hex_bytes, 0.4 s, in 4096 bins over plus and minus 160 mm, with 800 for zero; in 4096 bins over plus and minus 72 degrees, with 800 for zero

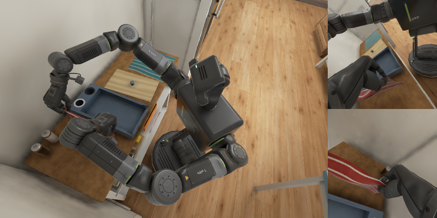R -387 641 363, 4 100 -2, -46 0 -89, 0, tips 16 39 124, 17 53 125, 7 45 63, -10 43 56, -22 42 51. L -167 638 271, -1 100 0, -35 0 -94, 0, tips 14 -35 124, 18 -49 124, 6 -45 63, -11 -43 56, -22 -42 51. Base. Camera 834, 8 85 53, 100 -9 0

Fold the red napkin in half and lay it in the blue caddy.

7CF5849F98008017F1FFF800800800800800800800800800800800800800800800837573A098018027F0FFF800800800800800800800800800800800800800800800800800800
